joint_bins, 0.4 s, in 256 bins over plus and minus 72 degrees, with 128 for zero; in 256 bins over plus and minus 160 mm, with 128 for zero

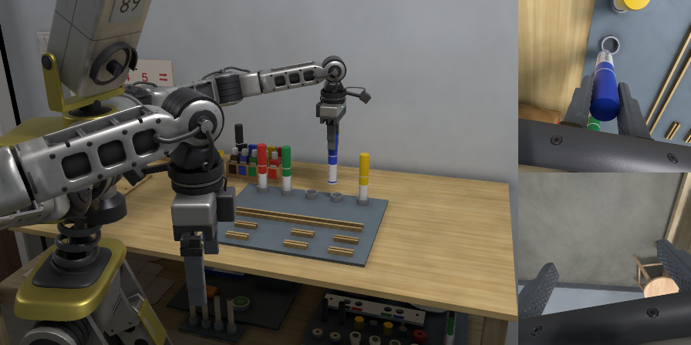R joints 9 110 12 120 118 -98 32, 302 -364 1127, 0 0 -100, 0 100 0, 110. L joints 84 54 -71 54 -101 99 -18, 527 475 999, 1 0 -100, -30 -95 -1, 26. Torso joints 426. Base. Camera 423 -987 1524, -7 92 -38, 100 6 -4

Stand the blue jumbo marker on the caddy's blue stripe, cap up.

128 128 128 128 128 128 128 255 130 151 131 144 131 135 121 39 128 128 128 128
